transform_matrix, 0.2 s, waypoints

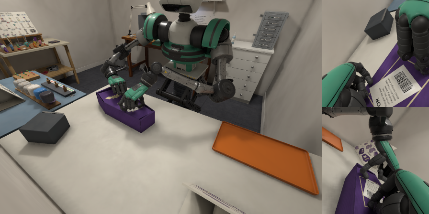R 507 -54 856, 18 52 -83, 28 79 55, 0, tips 9 50 121, 19 46 124, 6 44 70, -10 40 63, -21 40 57. L 552 38 852, 12 0 -99, -92 37 -11, 35, tips 15 -13 110, 15 -82 111, 6 -44 75, -10 -40 66, -22 -39 60. Base. Camera 917 463 1272, -66 -47 -59, -59 80 3
right matrix: -0.944 0.277 0.179 0.507 0.330 0.786 0.523 -0.054 0.004 0.553 -0.833 0.856; gripper: 0.000; thumb: 0.009 0.050 0.121; index: 0.019 0.046 0.124; middle: 0.006 0.044 0.070; ring: -0.010 0.040 0.063; little: -0.021 0.040 0.057
left matrix: -0.366 -0.923 0.117 0.552 -0.930 0.369 0.003 0.038 -0.045 -0.108 -0.993 0.852; gripper: 0.035; thumb: 0.015 -0.013 0.110; index: 0.015 -0.082 0.111; middle: 0.006 -0.044 0.075; ring: -0.010 -0.040 0.066; little: -0.022 -0.039 0.060
base: 0.000 0.000 0.000

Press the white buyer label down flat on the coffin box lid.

right matrix: -0.944 0.280 0.177 0.509 0.331 0.787 0.520 -0.055 0.006 0.550 -0.835 0.852; thumb: 0.014 0.049 0.121; index: 0.020 0.041 0.122; ring: -0.010 0.041 0.062; little: -0.021 0.040 0.056
left matrix: -0.366 -0.924 0.109 0.552 -0.930 0.368 0.003 0.039 -0.043 -0.100 -0.994 0.845; gripper: 0.028; thumb: 0.016 -0.018 0.106; index: 0.016 -0.076 0.107; middle: 0.006 -0.044 0.074; ring: -0.010 -0.040 0.065; little: -0.021 -0.039 0.059
base: 0.000 0.000 0.001
